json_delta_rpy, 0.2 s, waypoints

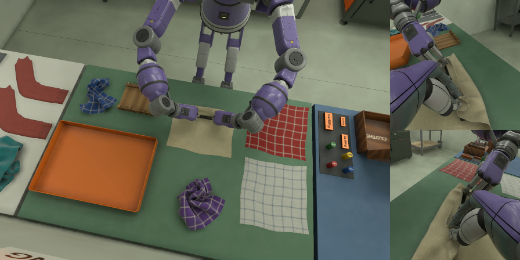R 530 -74 41, -36 -1 -93, -2 100 0, 0, tips 16 42 122, 21 56 124, 4 58 125, -13 53 122. L 531 76 42, -35 0 -94, 0 100 0, 0, tips 15 -40 123, 21 -54 125, 4 -53 124, -12 -50 122. Base. Camera 992 16 971, -37 -5 -93, -18 98 2

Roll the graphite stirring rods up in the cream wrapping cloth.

{"right": {"position": {"x": 14.0, "y": -0.5, "z": -7.0}, "rotation": {"roll": 0.0, "pitch": -6.1, "yaw": -0.7}, "thumb": {"thumb_x": 0.0, "thumb_y": 2.7, "thumb_z": -1.0}, "index": {"index_x": -0.2, "index_y": -2.8, "index_z": -1.0}, "middle": {"middle_x": 0.0, "middle_y": 0.4, "middle_z": -1.0}, "ring": {"ring_x": 0.0, "ring_y": -0.1, "ring_z": 0.0}}, "left": {"position": {"x": 14.7, "y": 0.2, "z": -7.4}, "rotation": {"roll": -0.2, "pitch": -6.1, "yaw": 0.0}, "grip": 0.01, "thumb": {"thumb_x": 0.8, "thumb_y": -3.4, "thumb_z": -1.3}, "index": {"index_x": -0.7, "index_y": 3.9, "index_z": -1.1}, "middle": {"middle_x": 0.0, "middle_y": 0.3, "middle_z": -0.2}, "ring": {"ring_x": 0.0, "ring_y": -0.9, "ring_z": 0.0}}, "base": {"forward": 0.0, "left": -0.3, "turn_left": 0.0}}
